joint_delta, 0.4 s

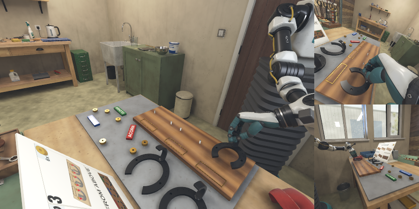R joints 46 2 39 -49 -95 127, 569 -398 109, 20 -33 -92, -53 -83 18, 0, tips 15 52 120, 22 54 124, 4 44 123, -12 54 120, -28 45 107. Torso joints 442. Base. Camera 1000 -570 447, -85 -19 -50, -25 97 5

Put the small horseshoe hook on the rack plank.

R520493432464506532500t509533476i497465476m501490494r500494497l507505502 B500500500
